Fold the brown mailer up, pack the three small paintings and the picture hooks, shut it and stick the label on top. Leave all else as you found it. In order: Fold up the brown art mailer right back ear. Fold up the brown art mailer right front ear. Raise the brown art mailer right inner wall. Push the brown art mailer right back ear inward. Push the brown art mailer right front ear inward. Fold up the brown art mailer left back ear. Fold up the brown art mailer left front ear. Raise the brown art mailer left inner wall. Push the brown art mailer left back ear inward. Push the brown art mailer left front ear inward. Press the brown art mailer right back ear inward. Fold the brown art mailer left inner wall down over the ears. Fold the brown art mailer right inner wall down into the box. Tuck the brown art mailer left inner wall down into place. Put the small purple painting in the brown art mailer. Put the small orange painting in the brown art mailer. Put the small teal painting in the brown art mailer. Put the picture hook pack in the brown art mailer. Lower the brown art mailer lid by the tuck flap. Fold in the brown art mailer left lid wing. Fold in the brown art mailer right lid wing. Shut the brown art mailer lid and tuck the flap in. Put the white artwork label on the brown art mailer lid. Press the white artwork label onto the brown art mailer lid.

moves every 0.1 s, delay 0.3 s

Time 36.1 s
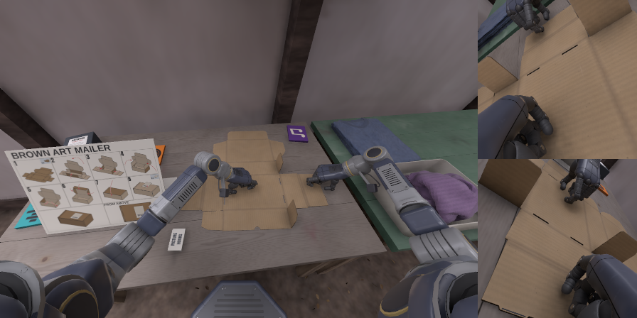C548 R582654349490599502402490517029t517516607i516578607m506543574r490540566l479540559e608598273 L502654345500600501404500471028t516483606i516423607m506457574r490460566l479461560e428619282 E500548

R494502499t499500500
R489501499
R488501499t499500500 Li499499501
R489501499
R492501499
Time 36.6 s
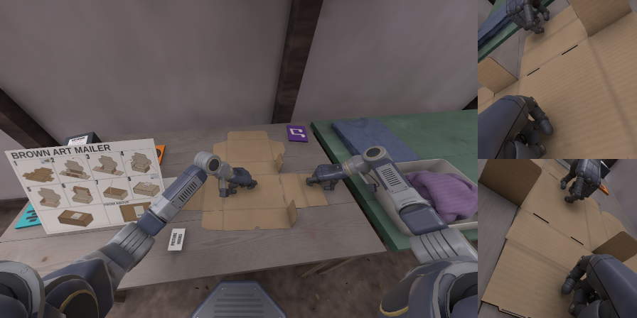C548 R581654349490599502402490517029t516516607i516578607m506543574r490540566l479540559e608598273 L502654345500600501404500471028t516483607i516423607m506457574r490460566l479461560e428619282 E500548

R493501499t501501500 Li499498501
R493497499t501502499
R493492499500500502500 Lt501502500
R493487500500500503500t502504499
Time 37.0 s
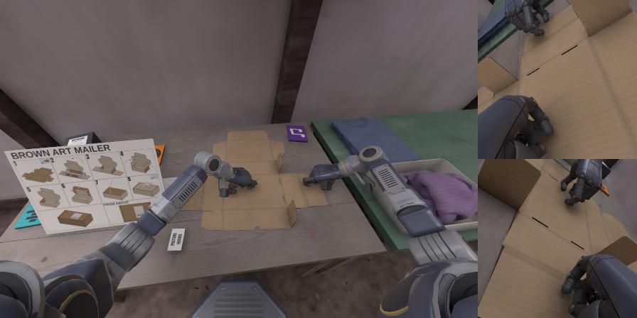C548 R578653349490600502402490517031t515515607i516578607m506543574r490540566l479540559e607599272 L502654345500600501404500471029t516484607i516424607m506457574r490460566l479461560e428619282 E500548

R491484499501500504500t502504498 Li499497501
R488481499501500506500t502505498e503497497 Li499497502
R485479499501500507500t502506497
R482479499501500507500t502506497
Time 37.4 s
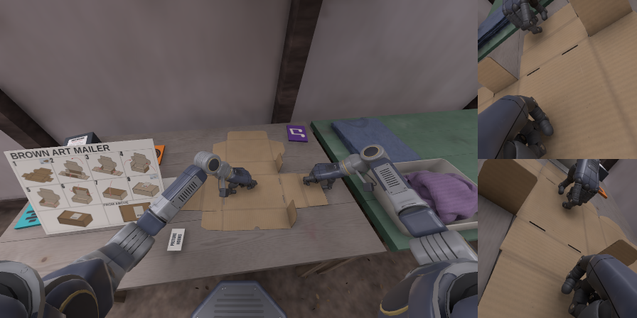C548 R578651349489599502402489517032t515514608i516578607m506543574r490540566l479540559e607599271 L501653344500600501404500471029t516484607i516424607m506457574r490460566l479461560e427619282 E500548

R478480498501500507500t502506497 Lt500501500i499497501
R476484498500500507500
R478488498500500507500t501504498 Li499496501
R489489499 Lt501500500
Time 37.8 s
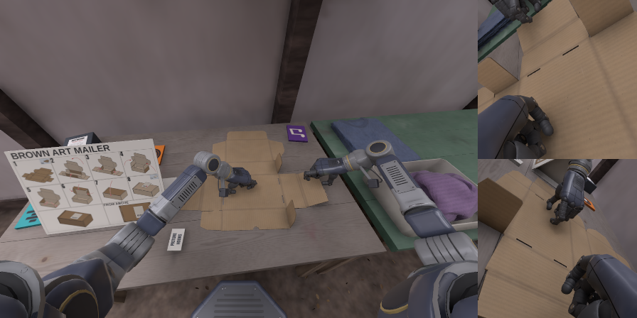C548 R574642349481598504403480517030t516515607i516578607m506543574r490540566l479540559e608598270 L501654345500600501404500471030t516485607i516423608m506457574r490460566l479461560e427619282 E500548

R505492500t501500500
R523511501500500499500t500497501
R533534501499500496500t499496502e499498504
R525543500499500495500e497501505 Li499498502
